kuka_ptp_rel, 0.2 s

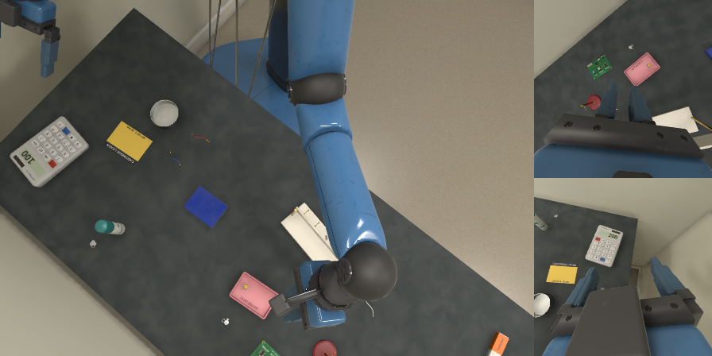R joints -17 -3 123 0 -73 -17, 530 -76 174, 69 21 -69, 48 -85 21, 94. L joints 60 17 97 26 -97 94, 418 606 140, 50 1 -86, -47 -83 -29, 24. Torso joints 757. Base. Camera 392 501 832, -12 -15 -98, -78 63 0

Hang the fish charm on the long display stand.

R: PTP_REL {A1 -0.04, A2 0.07, A3 -0.10, A4 -0.03, A5 0.00, A6 0.03}
L: PTP_REL {A1 -9.25, A2 6.28, A3 -11.48, A4 -9.78, A5 1.25, A6 -4.09}
